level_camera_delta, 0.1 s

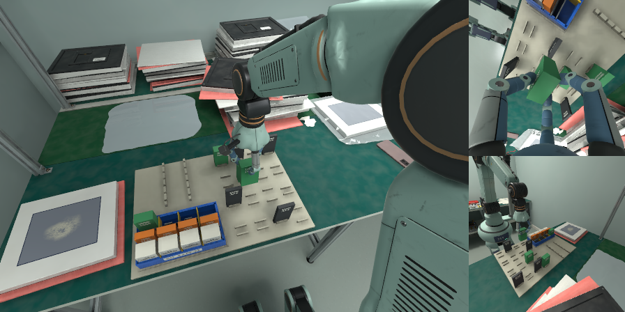R 39 468 379, 0 100 -4, -27 4 96, 35, tips 0 -28 147, 21 13 146, -20 13 146. Base. Camera 1437, 0 75 66, 100 0 0

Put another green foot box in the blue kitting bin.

R458495486499501500485t500507497i499495499m502495499 B500500500
